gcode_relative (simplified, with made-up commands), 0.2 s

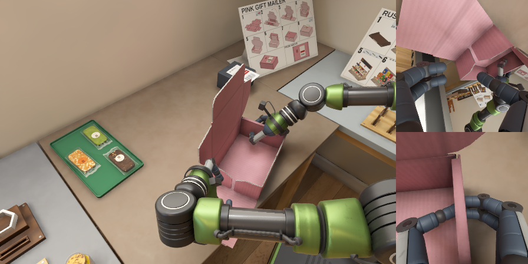R 483 -103 19, 65 -3 -76, 2 -100 5, 4, tips 0 -12 125, 12 9 129, -12 9 129. L 435 197 96, -24 -58 -78, 61 -72 34, 46, tips 0 32 130, 12 -32 131, -12 -31 131. Base. Camera 302 547 692, 36 -59 -72, -85 -53 1

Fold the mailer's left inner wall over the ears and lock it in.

T1 G91 G1 X0.0 Y0.0 Z0.0 A0.0 B0.0 C0.0 S0.4
T2 G91 G1 X-1.1 Y11.1 Z-10.9 A3.7 B-5.1 C-5.1 S45.7
T2 M100 (thumb) 0.0 2.4 -1.3
T2 M100 (index) 0.0 -0.5 -2.4
T2 M100 (middle) 0.0 0.2 -1.3
